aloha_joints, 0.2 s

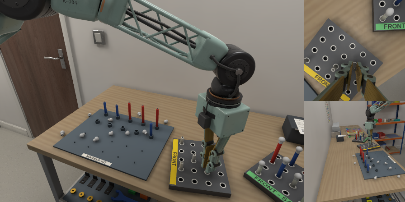R joints 20 55 61 0 65 -23, 968 -345 64, 0 0 -100, 5 -100 0, 10. Torso joints 77. Base. Camera 639 -701 547, 30 82 -48, 94 -33 1
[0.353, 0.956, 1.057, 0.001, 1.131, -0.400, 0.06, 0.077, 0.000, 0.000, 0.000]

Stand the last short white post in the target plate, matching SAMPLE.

[0.353, 0.959, 1.063, 0.001, 1.122, -0.400, 0.00, 0.077, 0.000, 0.000, 0.000]
